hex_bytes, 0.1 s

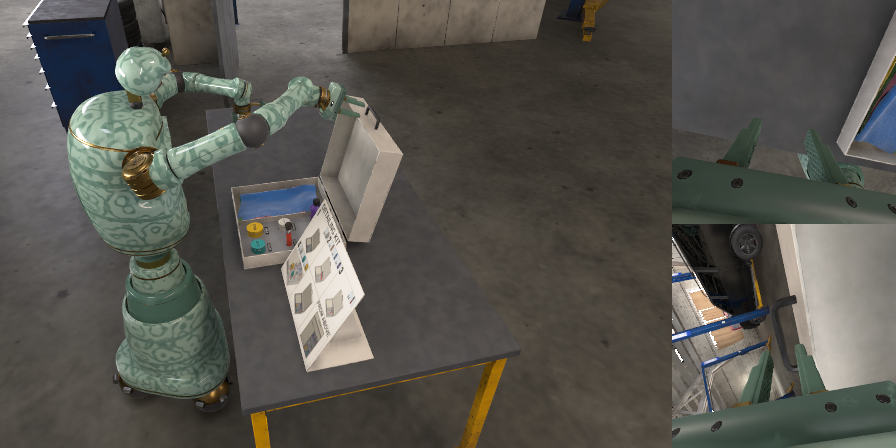R 86 722 1550, 89 38 24, -37 92 -10, 28. L -353 985 1828, 0 100 1, 25 0 -97, 53. Base. Camera 1160, 1 61 79, 100 -1 0

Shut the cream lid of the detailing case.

8027F9830800800800BF2800800800800800800848800800800
